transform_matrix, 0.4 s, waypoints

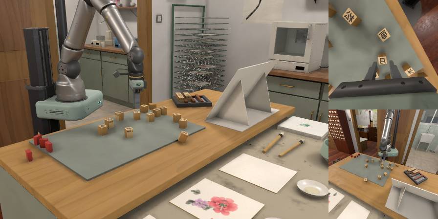R 434 -111 79, 0 0 -100, -46 89 0, 35. Base. Camera 835 -1341 468, -21 93 -30, 98 22 1
matrix: -0.885 -0.465 0.002 0.434 -0.465 0.885 -0.002 -0.111 -0.001 -0.003 -1.000 0.079; gripper: 0.035
base: 0.000 0.000 0.000

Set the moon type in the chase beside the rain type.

matrix: -0.884 -0.467 -0.001 0.433 -0.467 0.884 -0.006 -0.113 0.004 -0.004 -1.000 0.076; gripper: 0.034
